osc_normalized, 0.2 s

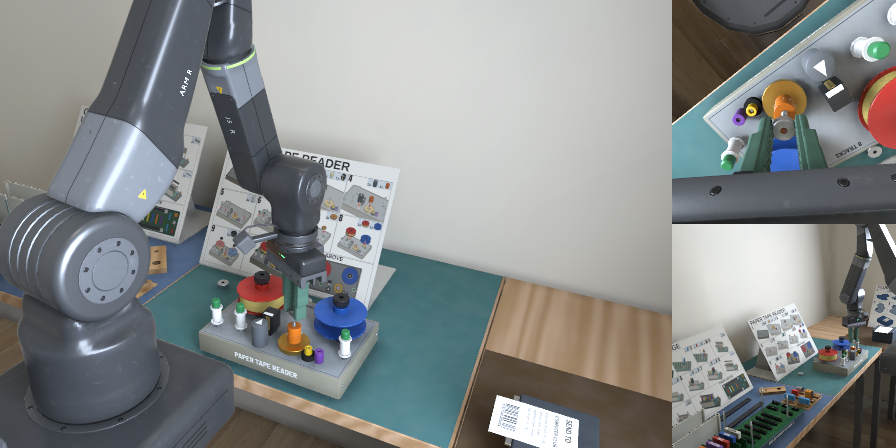R 370 -106 866, 0 0 -100, 50 87 0, 20. Base. Camera -298 -470 1389, 82 36 -43, 42 -91 4

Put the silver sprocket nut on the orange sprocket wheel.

[-0.007, -0.002, -0.020, 0.000, 0.000, 0.000, 1.00, 0.000, 0.000, 0.000]
